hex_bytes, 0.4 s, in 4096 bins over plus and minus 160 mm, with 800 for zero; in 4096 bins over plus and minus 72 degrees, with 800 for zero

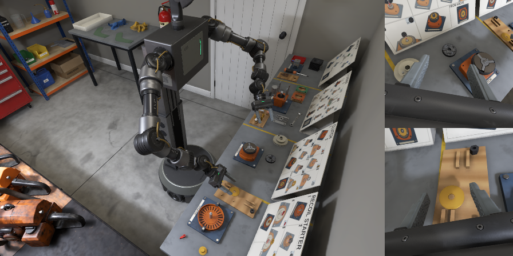R 139 1046 609, 74 60 -30, -38 0 -92, 69. L 373 927 963, 17 57 -80, -98 0 -21, 66. Base. Camera 1100, -4 71 71, 100 6 0

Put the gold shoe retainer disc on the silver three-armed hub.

7417F09318008008005E5800800800800800800655800800800
